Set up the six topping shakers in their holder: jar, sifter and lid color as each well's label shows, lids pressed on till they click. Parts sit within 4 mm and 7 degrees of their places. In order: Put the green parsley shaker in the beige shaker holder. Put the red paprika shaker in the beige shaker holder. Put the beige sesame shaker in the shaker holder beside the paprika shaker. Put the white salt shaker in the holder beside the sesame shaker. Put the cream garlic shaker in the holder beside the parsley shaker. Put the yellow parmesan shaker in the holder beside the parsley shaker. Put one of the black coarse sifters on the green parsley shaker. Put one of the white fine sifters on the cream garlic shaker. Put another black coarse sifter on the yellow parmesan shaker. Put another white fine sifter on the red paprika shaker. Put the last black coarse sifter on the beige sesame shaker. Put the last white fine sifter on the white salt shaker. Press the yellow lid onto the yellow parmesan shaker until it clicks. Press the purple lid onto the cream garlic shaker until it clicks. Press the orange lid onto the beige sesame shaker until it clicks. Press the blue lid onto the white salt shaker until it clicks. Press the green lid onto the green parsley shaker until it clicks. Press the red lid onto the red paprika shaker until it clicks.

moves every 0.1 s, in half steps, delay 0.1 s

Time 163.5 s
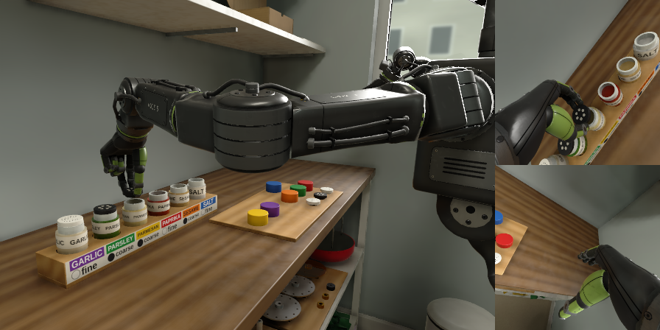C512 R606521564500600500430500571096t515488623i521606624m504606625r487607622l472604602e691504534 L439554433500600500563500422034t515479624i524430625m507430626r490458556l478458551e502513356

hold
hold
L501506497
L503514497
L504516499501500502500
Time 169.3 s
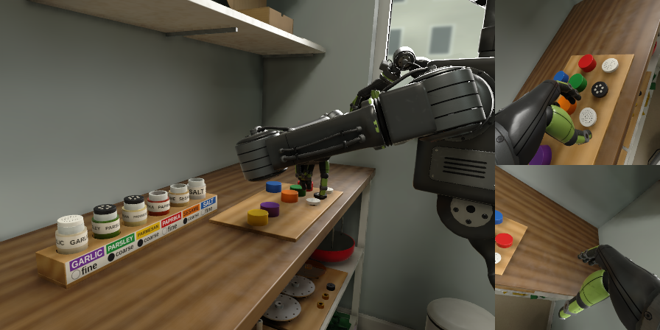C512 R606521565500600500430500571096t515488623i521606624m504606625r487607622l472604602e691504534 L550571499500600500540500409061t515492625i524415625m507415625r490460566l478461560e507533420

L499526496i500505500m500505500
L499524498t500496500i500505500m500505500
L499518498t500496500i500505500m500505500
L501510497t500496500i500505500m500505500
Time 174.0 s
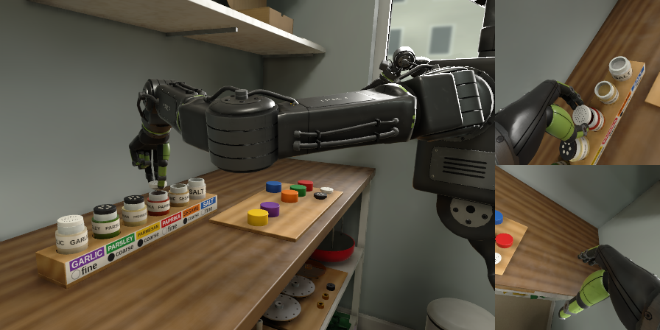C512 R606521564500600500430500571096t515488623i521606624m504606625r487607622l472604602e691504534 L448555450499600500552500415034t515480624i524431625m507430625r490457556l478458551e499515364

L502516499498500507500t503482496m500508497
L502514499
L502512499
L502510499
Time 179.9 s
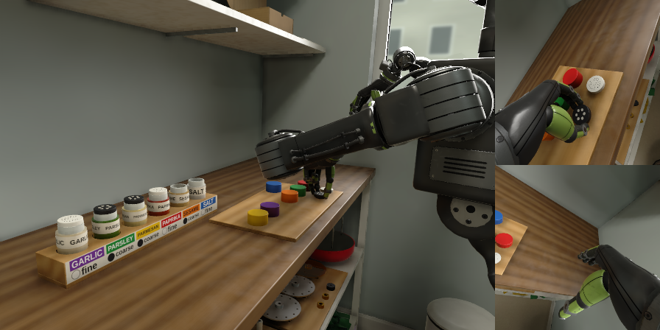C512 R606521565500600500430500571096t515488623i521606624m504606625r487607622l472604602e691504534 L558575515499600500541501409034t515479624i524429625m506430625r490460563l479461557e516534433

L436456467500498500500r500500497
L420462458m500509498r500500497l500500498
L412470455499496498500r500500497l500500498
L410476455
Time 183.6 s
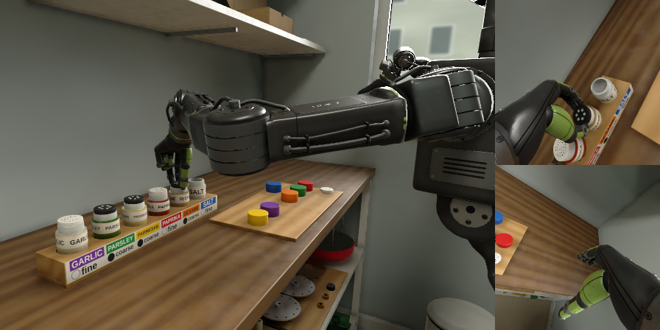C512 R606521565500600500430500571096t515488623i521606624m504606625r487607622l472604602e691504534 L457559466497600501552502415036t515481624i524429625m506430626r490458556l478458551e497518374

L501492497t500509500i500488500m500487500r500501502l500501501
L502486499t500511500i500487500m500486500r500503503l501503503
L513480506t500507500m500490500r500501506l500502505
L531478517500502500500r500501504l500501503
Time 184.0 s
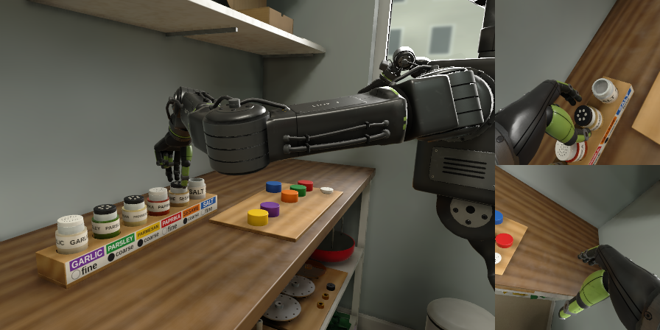C512 R606521564500600500430500571096t515488623i521606624m504606625r487607622l472604602e691504534 L458556467497600501552502415060t515491624i524416626m506415626r490460560l479461554e497517374

L553482530r500500503l500500502e496490514
L571492539500502500500r500500502l501500502
L584502545500502500500r500500502
L589510549499504498500r500500502
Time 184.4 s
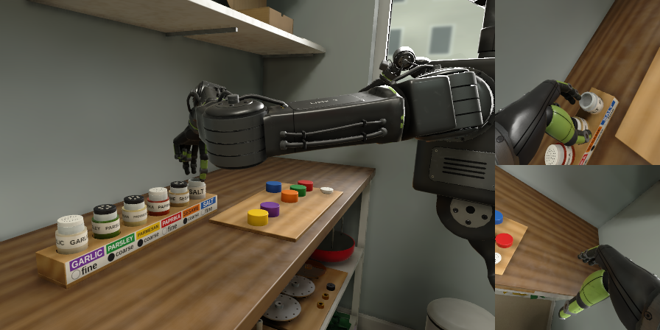C512 R606521564500600500430500571096t515488623i521606624m504606625r487607622l472604602e691504534 L473555475497600501551502414062t515492624i524415625m506415626r490460563l479461557e496517378

L587514548r500500502l500500502
L587514548499502498500r500500502
L587514548500504500500l500500502
L587512548500504500500
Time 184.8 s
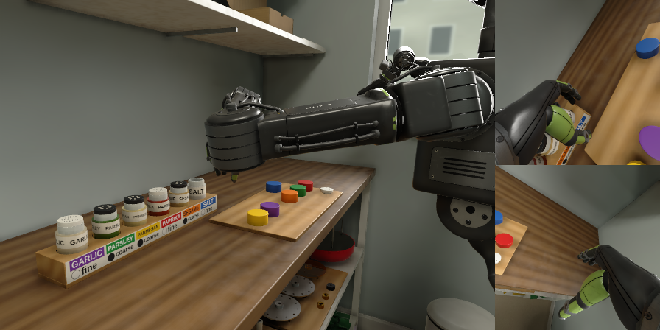C512 R606521565500600500430500571096t515488623i521606624m504606625r487607622l472604602e691504534 L492558487497600501549502413062t515492624i524415625m506415626r490460566l478461559e496520389

L589514549e507512563
L589514547499502498500e510508564
L587512548499504498500e513508567
L587512548
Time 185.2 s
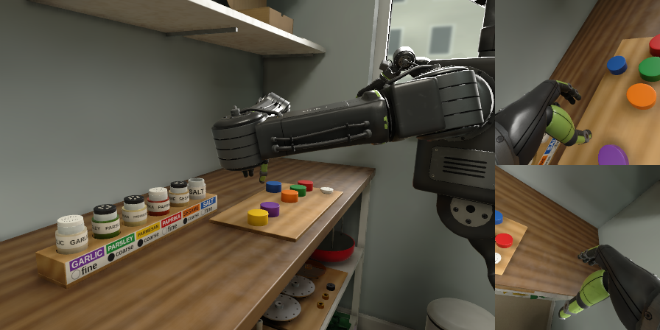C512 R606521565500600500430500571096t515488623i521606624m504606625r487607622l472604602e691504534 L509561497498600500547501412062t515492624i524415625m506415626r490460566l478461560e498522399

L587514548500504500500
L589514547
L586512546502504499500
L586512546
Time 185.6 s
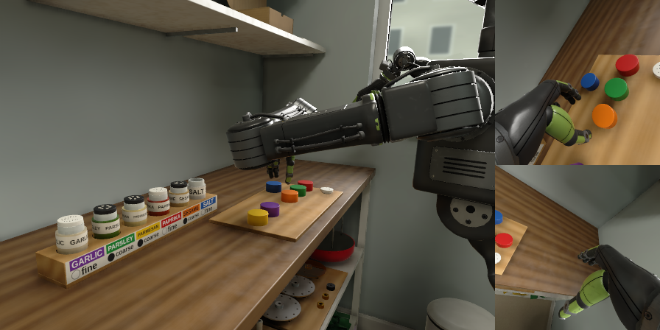C512 R606521565500600500430500571096t515488623i521606624m504606625r487607622l472604602e691504534 L529564508499600500545501411062t515492624i524415625m506415626r490460566l478461560e503526416

L586514546499502498500e542506572
L587514548499504498500
L587512550
L586514546500502500500
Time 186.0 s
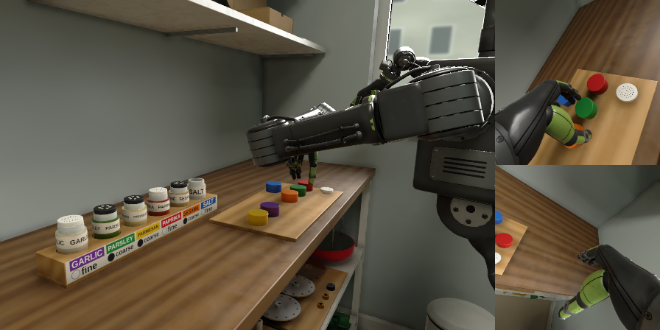C512 R606521565500600500430500571096t515488623i521606624m504606625r487607622l472604602e691504534 L548568519500600500543500410062t515492624i524415625m506415626r490460566l478461560e512528432

L580512542502502499500
L568508536502504499500e551500548
L552506526e537484538
L534502518e523476528
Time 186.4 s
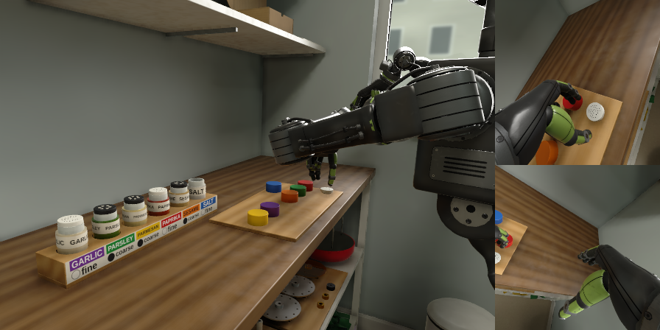C512 R606521565500600500430500571096t515488623i521606624m504606625r487607622l472604602e691504534 L565571530500600500541500409062t515492624i524415625m506415626r490460566l478461560e526528446

L515500505e509482514
L504498499e504494505
hold
hold
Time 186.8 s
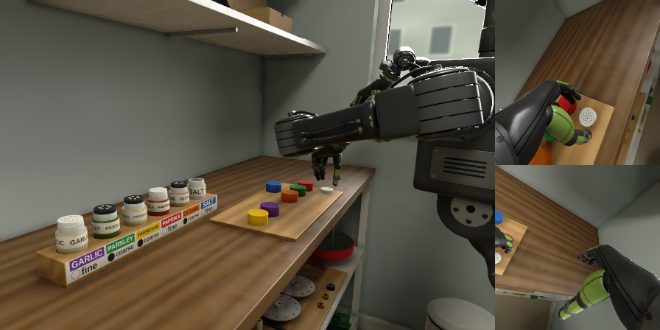C512 R606521565500600500430500571096t515488623i521606624m504606625r487607622l472604602e691504534 L567571531500600500541500409062t515492624i524415625m506415626r490460566l478461560e527526448

hold
hold
hold
L499498496
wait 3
L499508496t500495500i499505500m500505500
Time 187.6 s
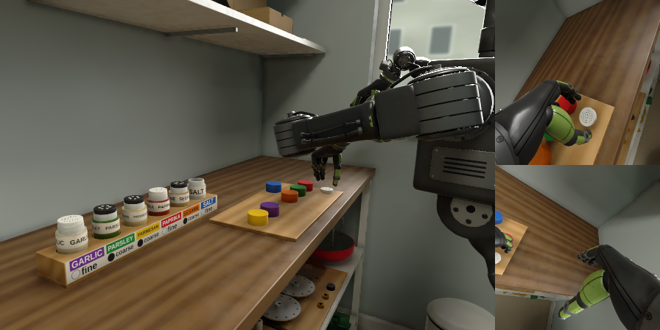C512 R606521565500600500430500571096t515488623i521606624m504606625r487607622l472604602e691504534 L567571531500600500541500409062t515492624i524415625m506415626r490460566l478461560e527526448

L499522496499502498500
L499526498t500495500i500505500m500505500
L499524498t500496500i500505500m500506500
L499518498t500496500i500505500m500506500
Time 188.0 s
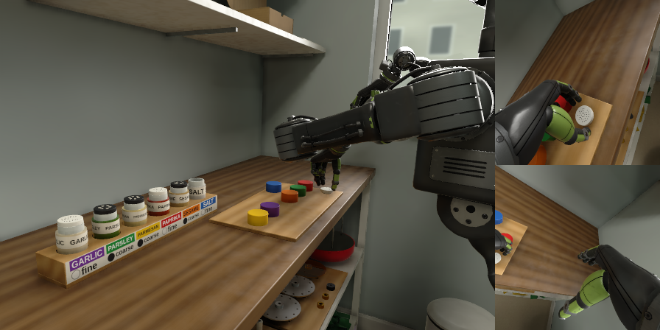C512 R606521565500600500430500571096t515488623i521606624m504606625r487607622l472604602e691504534 L567577531501600500540499408050t515486624i524421625m506421626r490460566l478461560e527529447

L499512498t500496500i500505500m500506500
Lt500496500i500505500m500506500
L501500496t500496500i500505500m500506500
Lt500496500i500505500m500506500
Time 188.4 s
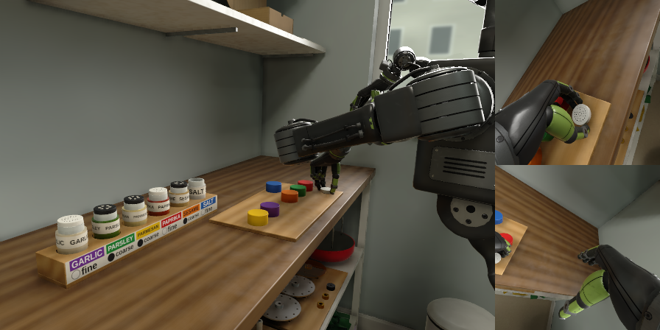C512 R606521565500600500430500571096t515488623i521606624m504606625r487607622l472604602e691504534 L567579531501600500540499408040t515482624i524427625m506428626r490460566l478461560e528530447

Lt500499500i500505500m500501499
Lt500497500i500502500m500503499
L499494498t500489498i499504499m500505498r500500498l500500498
L494478496t501483497i499506499m500508498r500500497l501500497
L487460492t501487497i499505498m500506498
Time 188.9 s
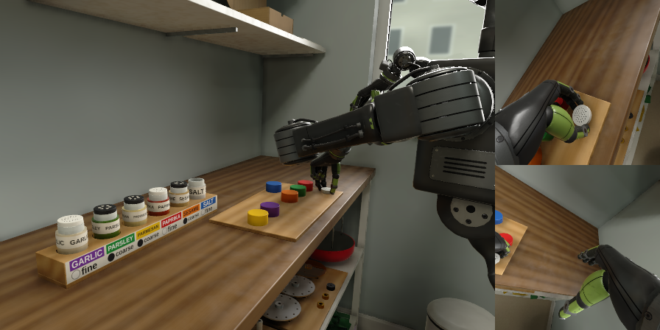C512 R606521565500600500430500571096t515488623i521606624m504606625r487607622l472604602e691504534 L567578531501600500540499408036t515481625i524430626m506431625r490460565l478461559e528530447

L463454479500498500500t501487497i500507498m500507498r500500497l501499497
L438456467r500500497e452476466
L420464460500496500500t500487498l500500498e443478452
L411472457r500500497l500500498e445484445
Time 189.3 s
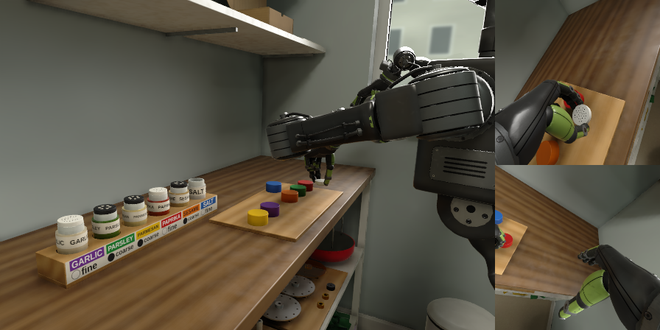C512 R606521565500600500430500571096t515488623i521606624m504606625r487607622l472604602e691504534 L557569526500600500541500409035t515480624i524430625m506431625r490460561l479460555e517525439

L410478455500496500500e447488440
L410480455t501487498r500499497l500499498e450488435
L408482454500496500500
L408480454
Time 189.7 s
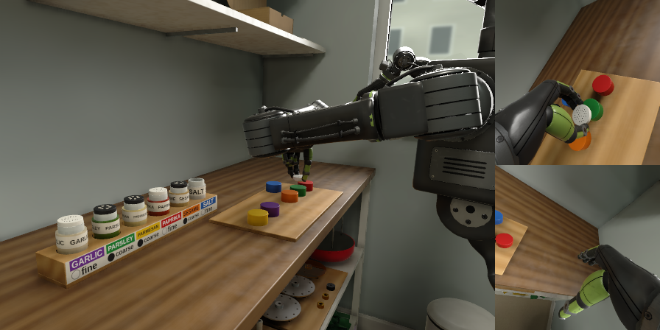C512 R606521565500600500430500571096t515488623i521606624m504606625r487607622l472604602e691504534 L537564516500600500544500410035t515480624i524430625m506431625r490459558l479460553e506522425

L408482454500496500500r499499499l500499499
L410482455
L408482456500496500500e474484439
L408482454i498506499r500499499l500499499e479484440
